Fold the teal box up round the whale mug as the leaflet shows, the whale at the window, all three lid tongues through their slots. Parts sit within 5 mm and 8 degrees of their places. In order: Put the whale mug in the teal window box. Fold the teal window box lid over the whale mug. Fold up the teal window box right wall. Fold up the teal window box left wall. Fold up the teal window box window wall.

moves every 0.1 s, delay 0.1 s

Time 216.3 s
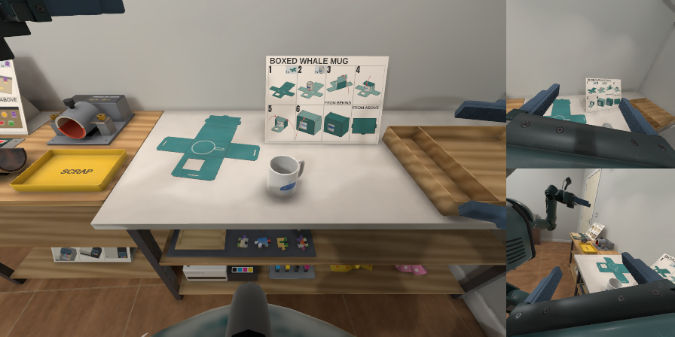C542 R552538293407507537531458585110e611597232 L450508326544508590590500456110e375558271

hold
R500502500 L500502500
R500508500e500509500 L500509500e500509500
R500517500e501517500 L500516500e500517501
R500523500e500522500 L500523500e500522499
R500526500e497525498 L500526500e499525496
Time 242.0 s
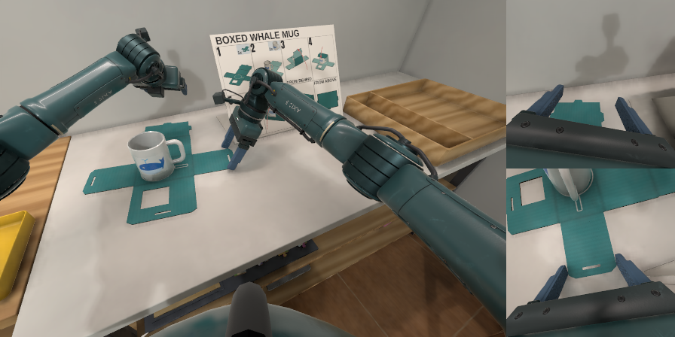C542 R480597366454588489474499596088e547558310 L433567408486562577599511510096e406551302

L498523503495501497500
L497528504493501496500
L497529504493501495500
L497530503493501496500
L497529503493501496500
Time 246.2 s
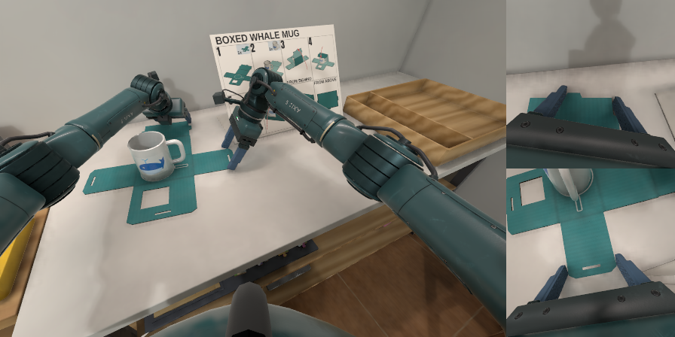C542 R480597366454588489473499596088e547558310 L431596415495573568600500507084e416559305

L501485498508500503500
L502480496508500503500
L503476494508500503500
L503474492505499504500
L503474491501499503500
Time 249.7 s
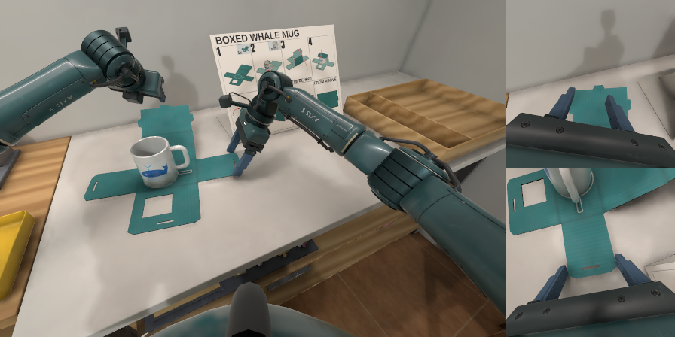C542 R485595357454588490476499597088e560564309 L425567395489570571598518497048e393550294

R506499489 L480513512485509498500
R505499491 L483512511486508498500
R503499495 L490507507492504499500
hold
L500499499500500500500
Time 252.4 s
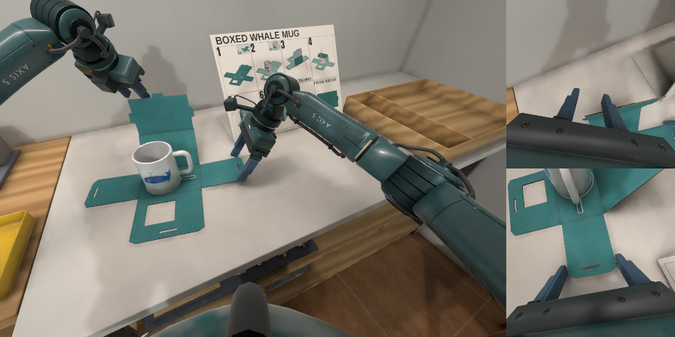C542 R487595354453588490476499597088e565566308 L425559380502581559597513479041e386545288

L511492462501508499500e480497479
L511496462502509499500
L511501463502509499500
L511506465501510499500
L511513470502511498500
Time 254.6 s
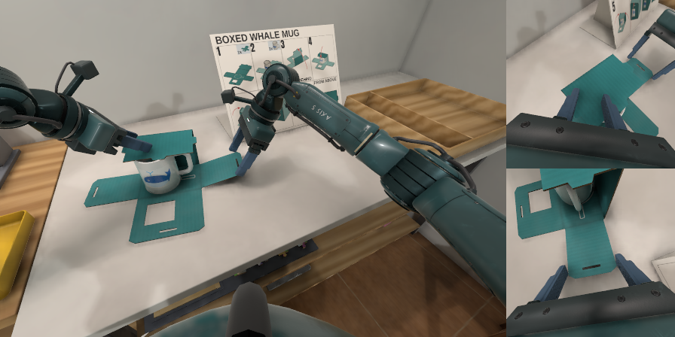C542 R486588353454588490477499597088e563562309 L437571347534573560580511442041e369551261

R490480498
R488481498
R486483498
R484483497
R483485497
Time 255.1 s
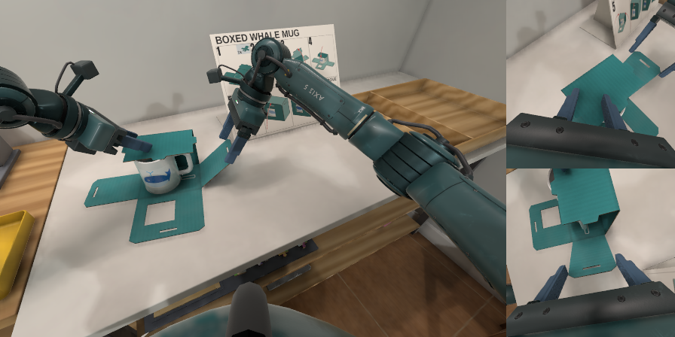C542 R479578352454588490477499597088e557556311 L437571347534573560581511442041e369551261

R482487496501500500500 L500501500
R482489496 L500499500
R481491496 L501498498
R483494496 L501498496
R490497498 L501499494
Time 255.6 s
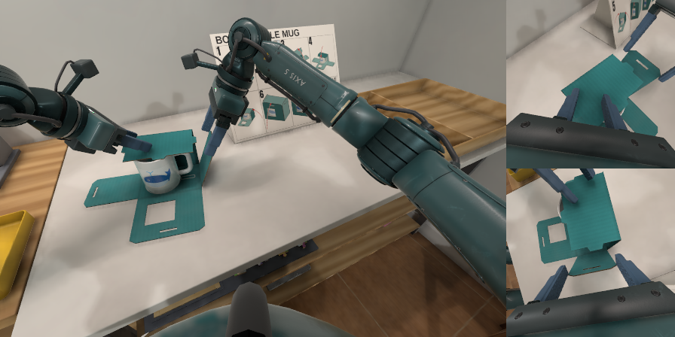C542 R470572349455589490477499597088e549551311 L437570346533573560580511442041e369550261

L501500493
L502500494
L501500495
L501500496
hold
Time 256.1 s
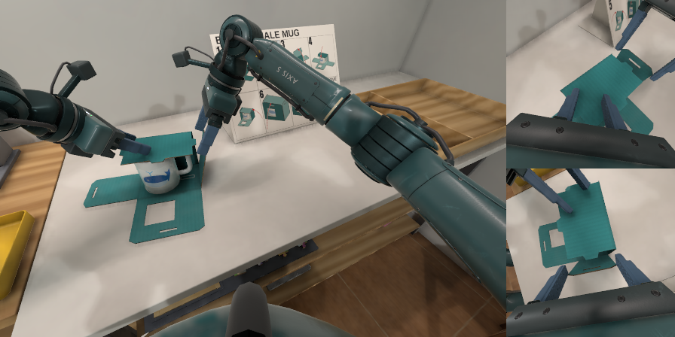C542 R468572349455589490476499597087e548551311 L438570343533573560580511442041e368550259

hold
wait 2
R495499499
R490499498500499501500
R489499497
R491500498
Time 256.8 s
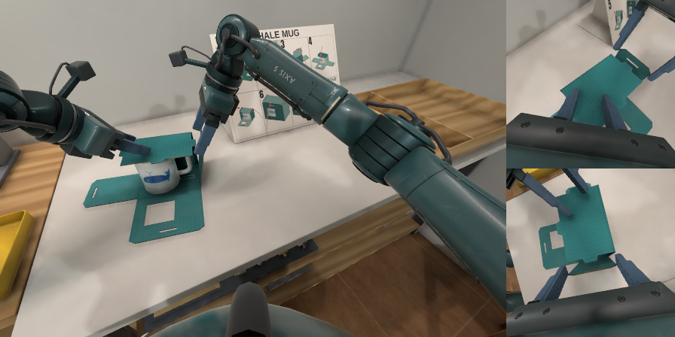C542 R466571349454588490476499597088e546550311 L438570343533573560580511442041e368550259

R492500498500500500500
R492501498
R492501498
R492501498
hold
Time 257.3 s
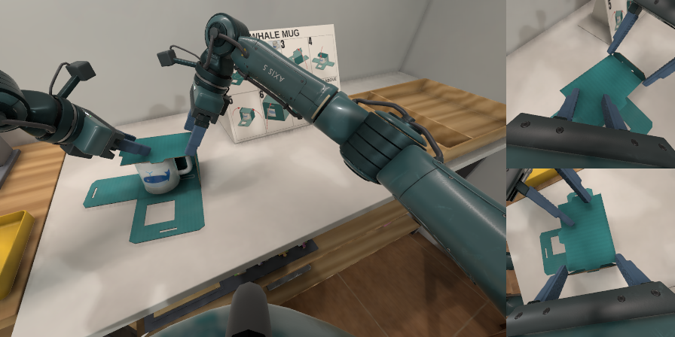C542 R461571348455589490476498597087e542549310 L438570343533573560580511442041e368550259

R497502499500500500512
hold
hold
hold
R501499501
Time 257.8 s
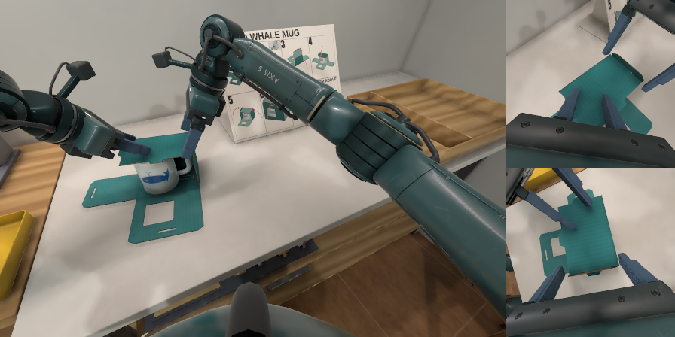C542 R460571347455589490476498597099e542549310 L438570343533573560580511442041e368550259

R504495501
R506491502
R507490502
R506491501
R503494501
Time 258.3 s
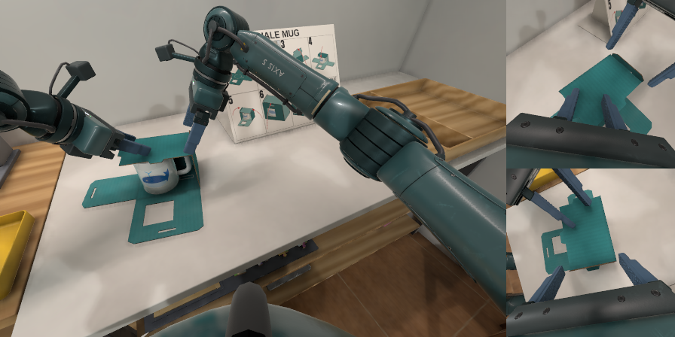C542 R463568348455589490476498597099e544547311 L438570343533573560580511442042e368550259

hold
R500500500
hold
hold
R504498495499507500500 L498497500499502500540
R507497490499515501500e519513502 L495493499499504500540
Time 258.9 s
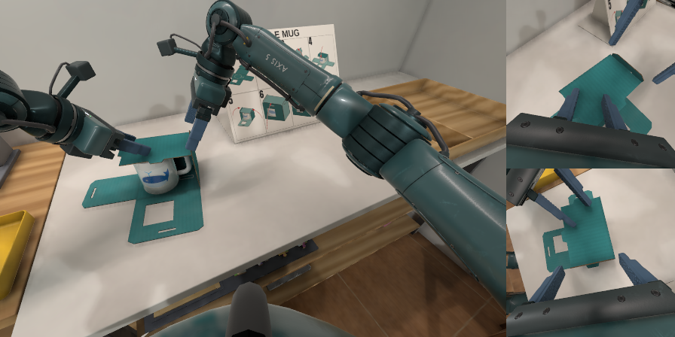C542 R464566347454589492480499598099e546547311 L438570343534574559580510441048e368550259

R508496488500517501500 L492489498499505500540
R506497486500517501473 L489488497498507500540
R504498485500517501500 L485490496498508500533
R503498484500517501500 L483493496498509500500
R502498484500517501500 L480496495497509500500
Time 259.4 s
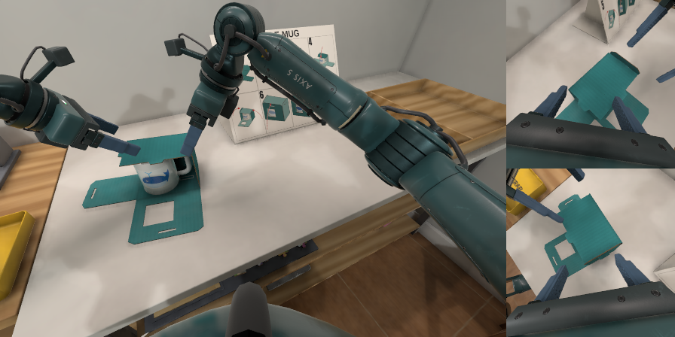C542 R467565339452587508513498599077e556553311 L431565341542575551571509430093e366548255

R501500484500517501500 L479499495497509501500
R500501484500517501500 L478502495498509501500
R499501483500517501500 L478505495498508500500
R498503484500518501500 L477508494497508500500
R498505484500518501500 L477510494497509501500
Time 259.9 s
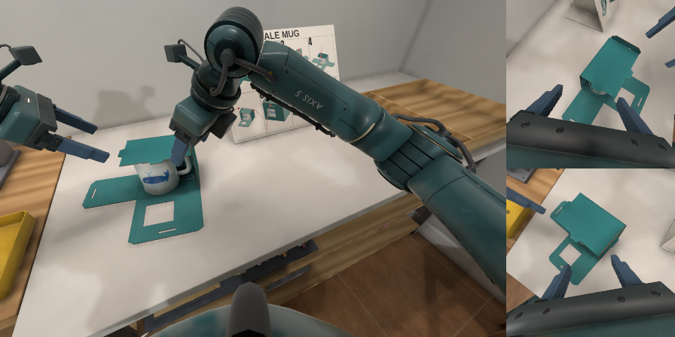C542 R467566330455586524545498589072e558555311 L418566338549577540558506419099e365547250

R497506484500517501500 L478512495498509501500
R497507485500517501500 L479514495498508501500
R496509486501517500500 L480516495497508501500
R496512486501517500500 L482518496497508501500
R496514487501517501500 L485519496498508500500
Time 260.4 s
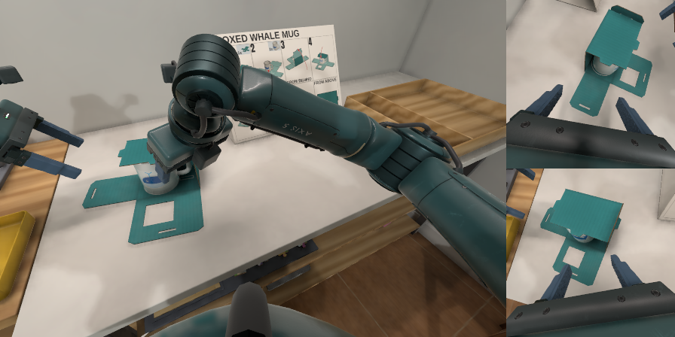C542 R465571322464584539572498570072e553555311 L407574336553580529544503410099e365547248

R497515489501517501500 L486521496498508501500
R497517490501517500500 L488523497498508501500
R497520492501518500500e485497499 L491524498498508501500
R497523494501518500500e487491500 L495521499498507501500
R498524496501517500500e489492500 L498518499498506501500
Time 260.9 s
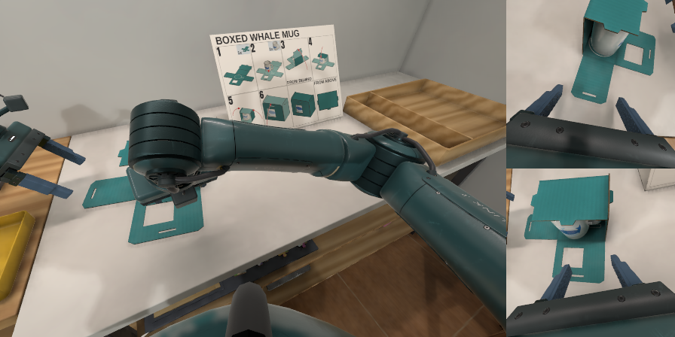C542 R464581317478583551591498542072e545555310 L401586334556581518530500405099e365550250

R499524497501515500500e488494499 L499514499499505501500
R499522499500513500500e489493499 L499510499500503501500
R500513500500507501500e496495500 L500505500
Re499499500
R500500500500500500500
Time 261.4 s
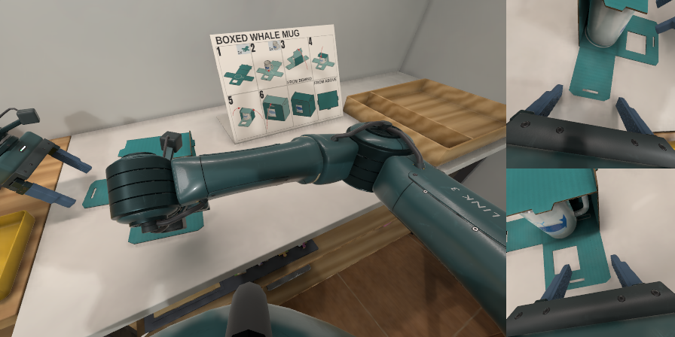C542 R463590316487582556597499524072e541552310 L401591334556582514525500403099e366551251

hold
R500500500
hold
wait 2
R500507503499500500500 L505505500500500499500
R500514507498499501500 L509510501
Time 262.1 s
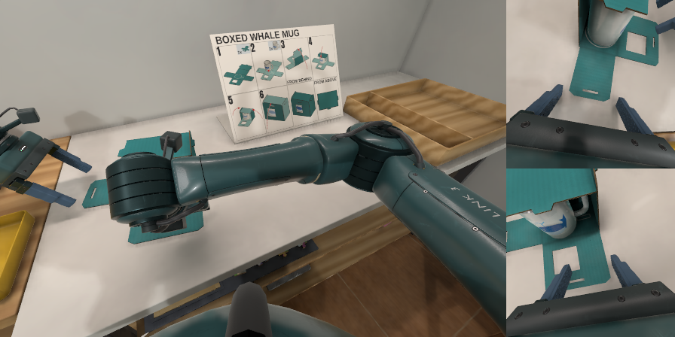C542 R463590316487582555597499525072e542553310 L401591334556582515525500403099e366551251

R500516509 L510512502
R499514508 L508511502
R499510505 L504509500
R500507502 L501507500
R500504500 L500504500
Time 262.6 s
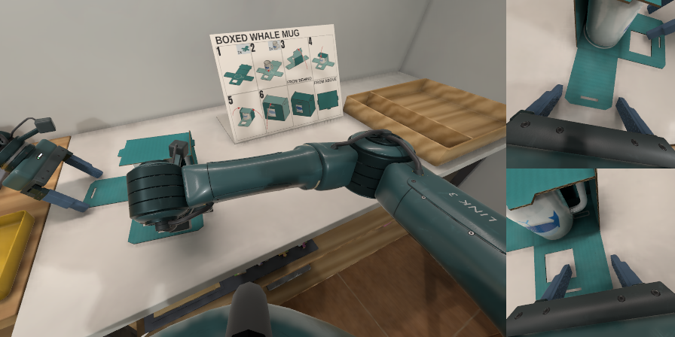C542 R463597320486583554597500525072e543556310 L405596335556581515525500403098e366553252

hold
hold
hold
R500503500499500500489 L500503500499500500491
hold
hold
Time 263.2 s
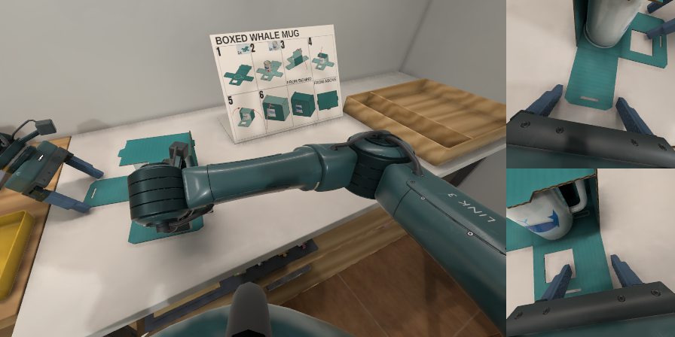C542 R463597320486583554597500525069e543556310 L405597335556581516525501403093e366553252

hold
R500503500499500500486 L500503499499500500487
hold
hold
hold
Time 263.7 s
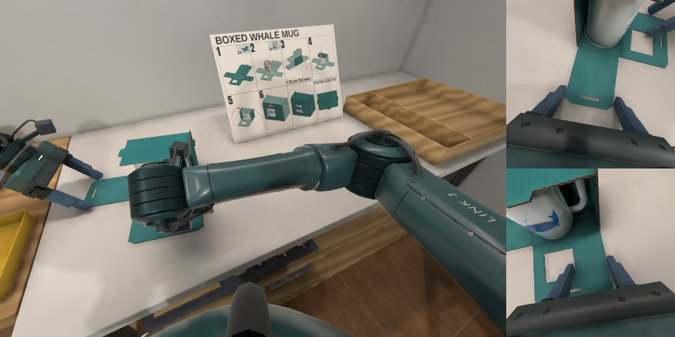C542 R463597320486583554597500525059e543556310 L405597335556581516526501403088e366553252

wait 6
L500499499
L500494499499500501500
L501486499499500502500
L503481500499500502500
L505479501499500502500e501495506
R500503500500501500500 L507479502500500502500e501494506
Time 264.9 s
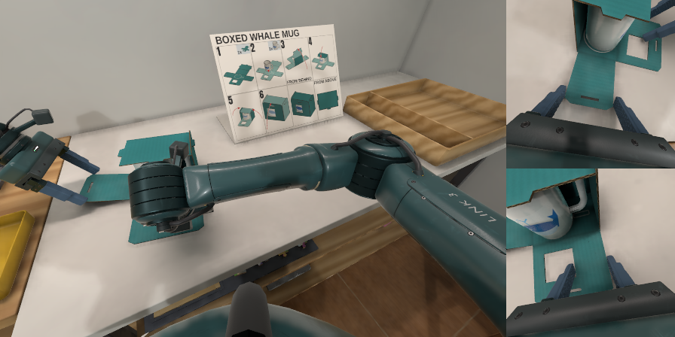C542 R463597320486583554597500526059e543556310 L406589335552584515526501403088e366551253

L509479503500500502500
L511480504499500502500
L513481504499500502500
L514482504500500502500
L516483505500500502500
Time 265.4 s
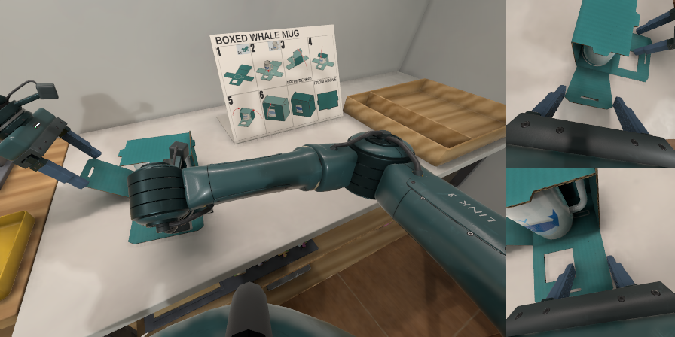C542 R463597320486583554597500525059e543556310 L413579336548587513526500403088e368550259

L518485505500500502500
L519487505
L520489506
L520493506
L519496505
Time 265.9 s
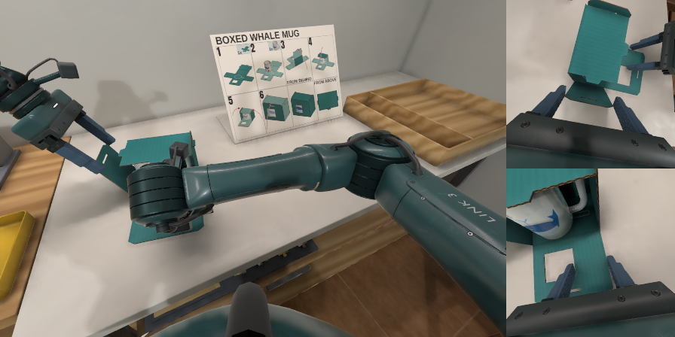C542 R463597320486583554597500525059e543556310 L423572339546588513526500403088e371550267

L515498504
L511500503
L509501502
L509501502
L509502502
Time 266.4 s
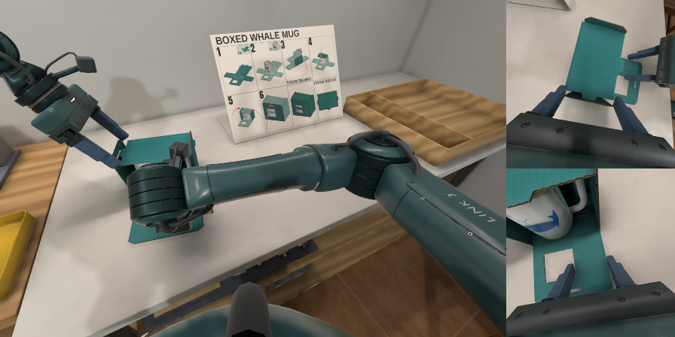C542 R463597320486583554597500525059e543556310 L430571341546588513526501403087e373550271

L508502502
R500500501497500500500 L505502501500501500500
R500495501495500499500 L503502501
R499490502492499499500
R498487503490499498500 L501502500
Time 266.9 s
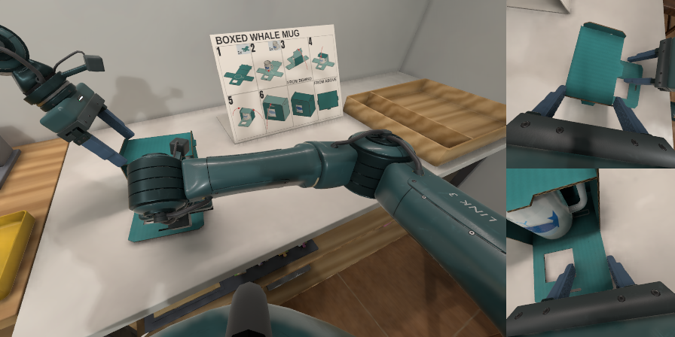C542 R463595320488587547597500525059e543555310 L432571341546588513525501403087e374550272

R497486504489499498500 L500502499
R497485506488499497500
R497485508487500497500 L500502499
R496486509487500498500 L499502499
R496487510488500498500e490488499
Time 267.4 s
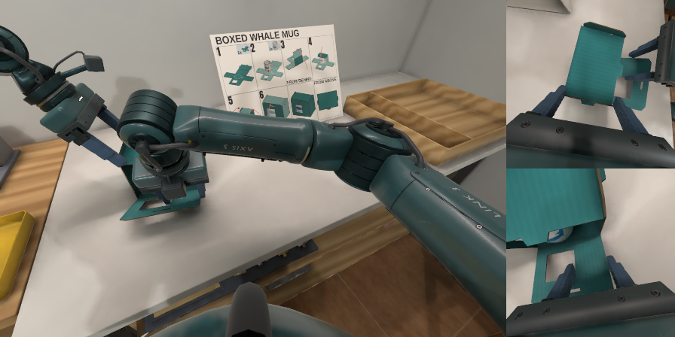C542 R462588324494597524597500525059e539552310 L432571341546588513526501403087e374550272

R496488511488500498500e489482499
R496490511488500498500e488478499
R496492511490500498513e488481498 L499503499500501501512e499497499
R496494507494500499500e492489498 Le499497499
R498497503
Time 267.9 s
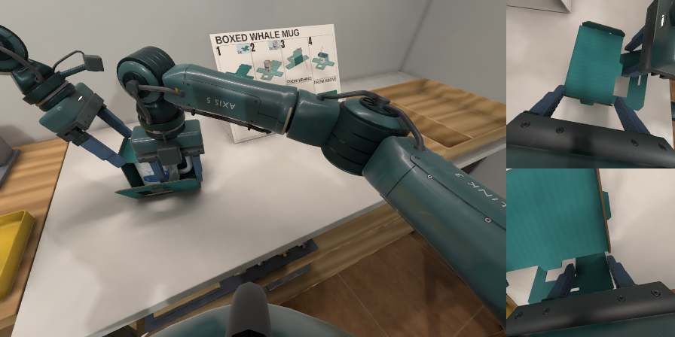C542 R461583329499600504597500525068e533543308 L431571341546588513525501403099e374549272

hold
R500501498501500501477 L499499500
R498501488505500502500 L499491500
R497501477510500502500 L499485501500500500475
R496501469513500503500 L497488503
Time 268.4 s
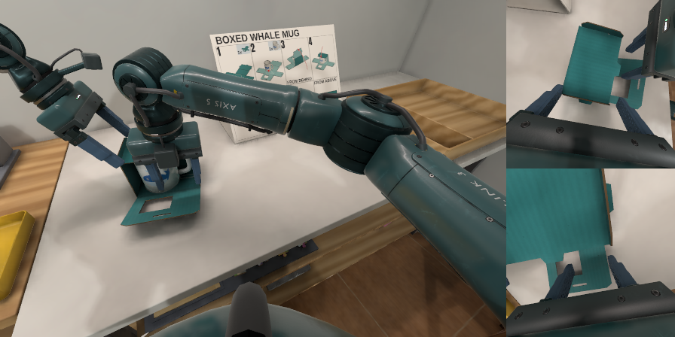C542 R460584324497599512597500525054e536543309 L431568341546588513525501403099e374549272

R495501466514500503500 L495495505
R495501465514500503500 L494500506
R494500465514500503500 L493502506
R495500468512501503500 L494503505
R496500473510500503500 L495505504
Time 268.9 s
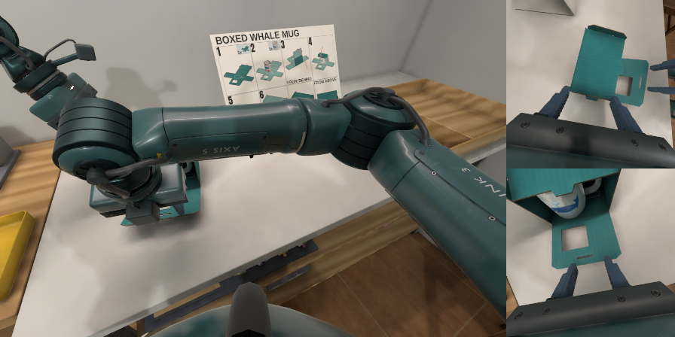C542 R457584305490592537597500525049e534540308 L428568344546588513525501403074e375548274

R498500485506500502500 L498507502
L499508501
hold
hold
L500504500
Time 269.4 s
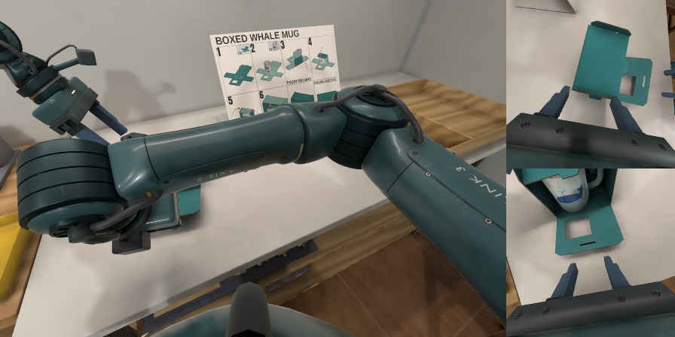C542 R457584301489590542597501525049e532539308 L427569345546588513525501403074e375549273

hold
hold
R499510505
R498520509
R497524512
R496522514
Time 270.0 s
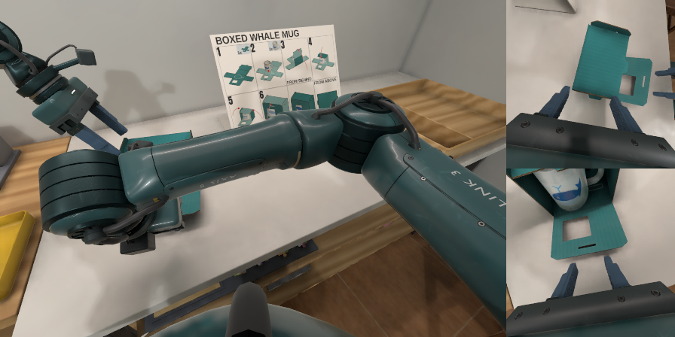C542 R456591304489590542597501525049e533543308 L427569345546588513525501403074e375549273

R496506517501500500500
R496489520502500500500
R495479520504500501500
R495477519506500501500
R495478521507501502500
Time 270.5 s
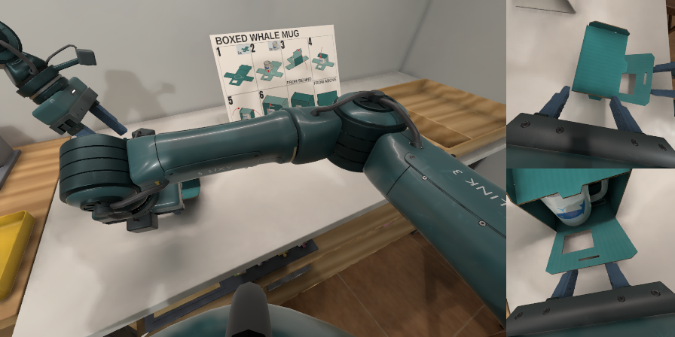C542 R454586314488587547597500525049e533540308 L427569345546588513525501403074e375549273

R495480523507501502500 L500504500
R495484523507500502500
R494488522506500501500
R495492519504500501500
R496495515503500501500
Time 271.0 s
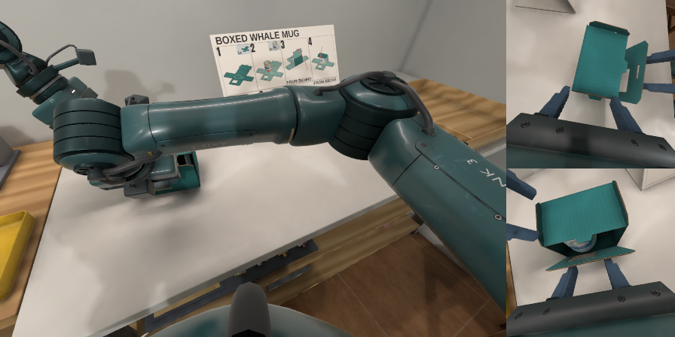C542 R451578326486581557597500525049e533535308 L427569345546588513525501403074e375549273

R498498511
R498499508501500500500
R498500507
R498500507
R498500508
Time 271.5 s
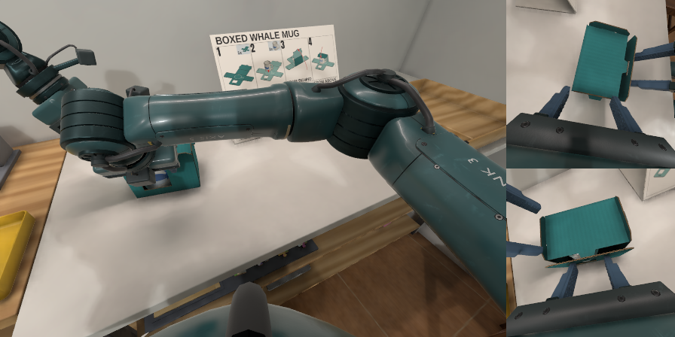C542 R450577331486580558597500525049e532535308 L427569345546588513525501403074e375549273

R498499507
R499500505
hold
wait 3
R507500494500499500500
R515500488500498500500
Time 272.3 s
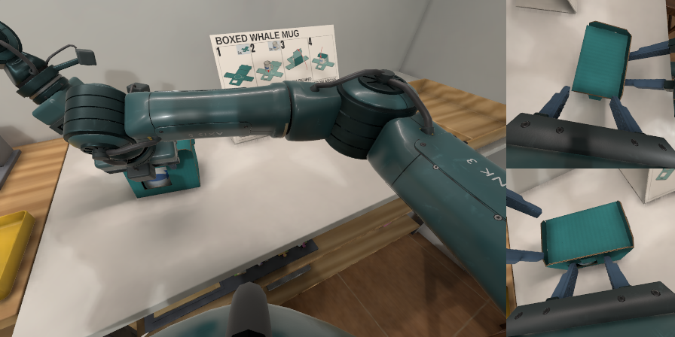C542 R450577332485580558597500525049e534535308 L427569345546588513525501403074e375549273

R526500493500494500500
R534500503499491500500
R533501510498488500500
R527501513499485499500
R524501514499483499500
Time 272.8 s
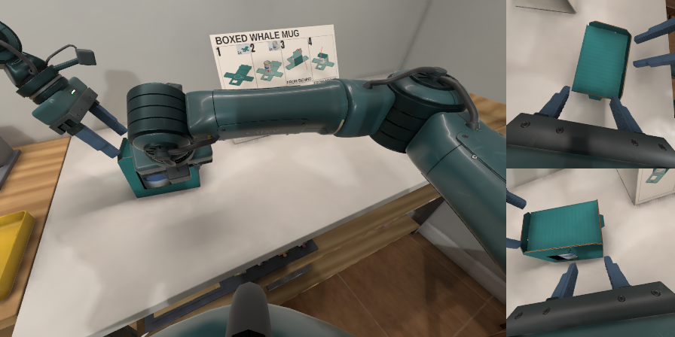C542 R465577332476581554591500541049e555536311 L427569345546588513525501403074e375549273

R523501515498483499500
R522501515498484499500
R521501516499484499500
R515501519499487500500
R507501523499491500500
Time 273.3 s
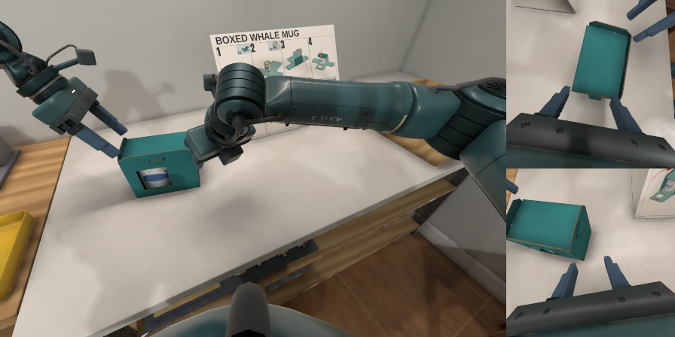C542 R477577340462583542574500567049e573540310 L427569345546588513525501403074e375549273

R497501522
R490501518
R488500510500500500500
R490500502
R492500499
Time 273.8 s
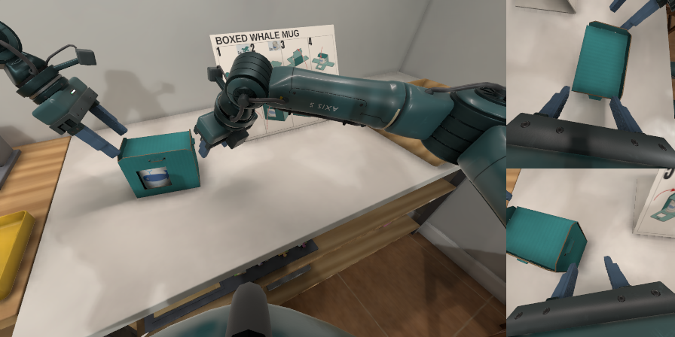C542 R474577349460583539570500571049e568541310 L427569345546588513525501403074e375549273

R494500499
R497500499
hold
hold
R498500500500499500500
hold
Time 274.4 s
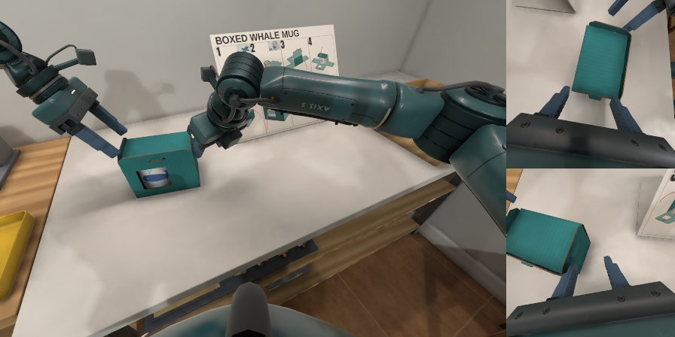C542 R472577348460583539570500571049e567540311 L427569345546588513525501403074e375549273

hold
R506496497
R514491495500500500540 L500502500
R520483497500500500540 L500494500
R521477498500500500540 L498482498500499500536
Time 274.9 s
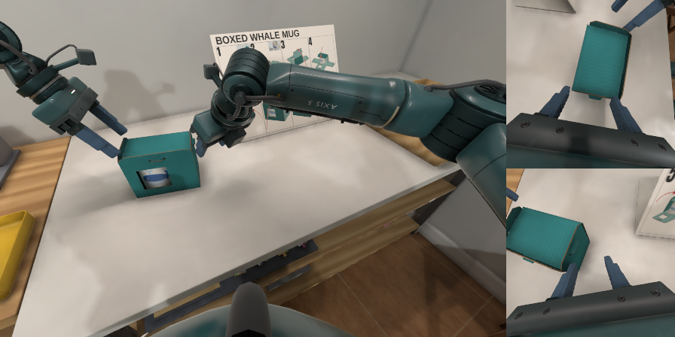C542 R476574347460583539570500572059e572539310 L427569345546588512525500403074e375549274

R522471498500500500540 L490470491
R522467498500500500538 L482465483
R522465499 L477464478
R522467500 L476463476
R518473500 L478468479
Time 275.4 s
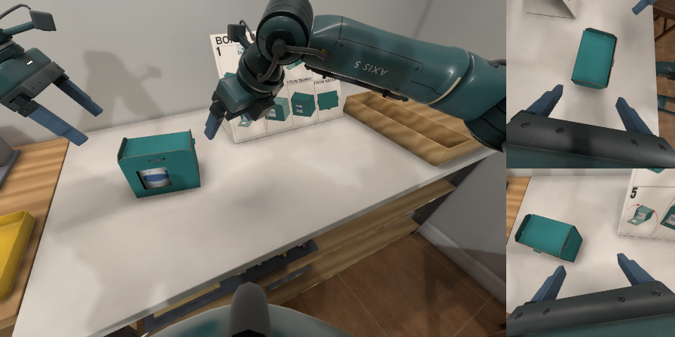C542 R488557346460583539570500572104e581531306 L419552337546588513526501403107e372543268

R513480500 L483475484
R507490500 L490487491
L497496497
L500500500500500501500
hold
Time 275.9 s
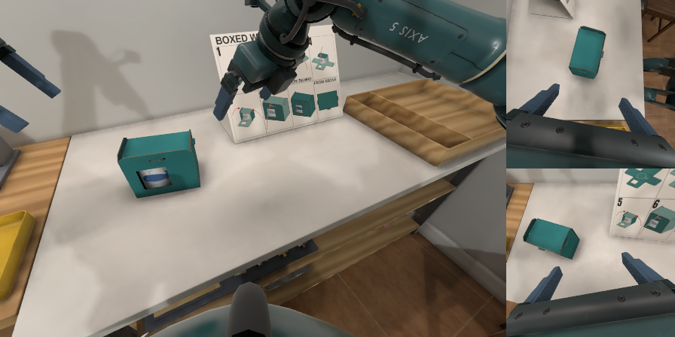C542 R493550346460583539570500571110e583529305 L412543330546588513526501403110e371541266

R500500500
hold
hold
hold
hold
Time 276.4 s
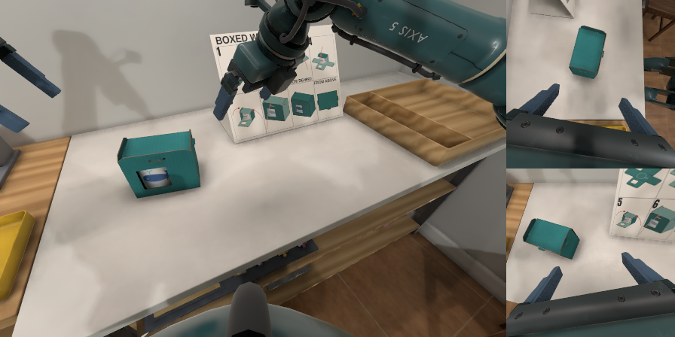C542 R493550346460583539570500571110e583529305 L413543331546588513526501403110e371541266

hold
hold
hold
hold
hold
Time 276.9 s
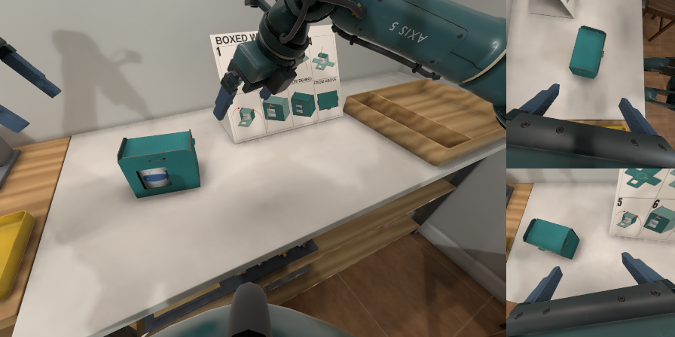C542 R493550346460583539570500571110e583529305 L413543331546588513526501403110e371541266

done
